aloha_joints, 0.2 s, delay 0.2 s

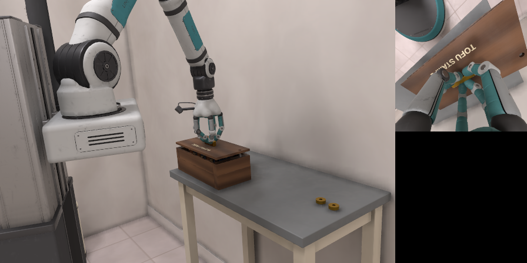R joints -45 34 113 0 31 26, 409 344 136, 2 2 -100, 95 32 3, 10, tips 0 -9 144, 19 -9 142, 6 14 146, -6 14 145, -19 -9 143. Torso joints 751. Base. Camera 136 -840 463, 19 95 -24, 97 -21 -8
[-0.777, 0.595, 1.978, 0.000, 0.538, 0.451, 0.07, 0.000, -0.009, 0.144, 0.019, -0.009, 0.142, 0.006, 0.014, 0.146, -0.006, 0.014, 0.145, -0.019, -0.009, 0.143, 0.751, 0.000, 0.000, 0.000]

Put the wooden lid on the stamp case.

[-0.777, 0.614, 1.976, 0.000, 0.520, 0.451, 0.18, 0.000, 0.014, 0.127, 0.014, 0.014, 0.134, -0.003, -0.027, 0.112, 0.002, -0.026, 0.113, -0.014, 0.016, 0.133, 0.751, 0.000, 0.000, 0.000]
